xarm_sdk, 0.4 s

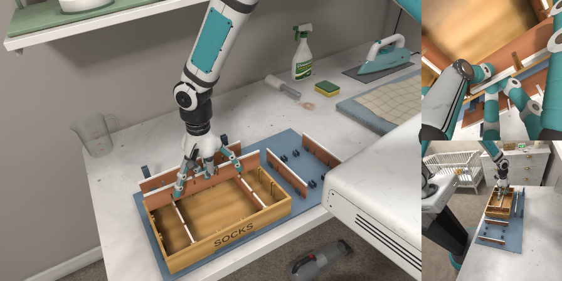R 499 262 150, 0 3 -100, 99 -11 0, 1, tips 0 -8 146, 94 -31 143, 6 7 147, -5 7 147, -89 -29 145. Camera -40 501 712, 71 -36 -61, -53 -84 -13
arm.set_servo_cartesian([499.4, 261.7, 150.4, -179.9, -1.9, 83.5])
arm.set_gripper_position(6)
arm.move_thumb(0.0, -7.9, 145.5)
arm.move_index(94.4, -30.6, 143.3)
arm.move_middle(5.8, 7.1, 147.4)
arm.move_ring(-5.3, 6.8, 147.1)
arm.move_little(-89.4, -29.3, 144.8)

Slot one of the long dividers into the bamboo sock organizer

arm.set_servo_cartesian([498.9, 261.5, 132.3, -181.7, -1.7, 83.9])
arm.set_gripper_position(67)
arm.move_thumb(0.0, 14.2, 129.1)
arm.move_index(94.8, -30.8, 143.1)
arm.move_middle(-7.3, -9.2, 134.1)
arm.move_ring(9.5, -13.5, 129.9)
arm.move_little(-90.4, -29.5, 144.6)
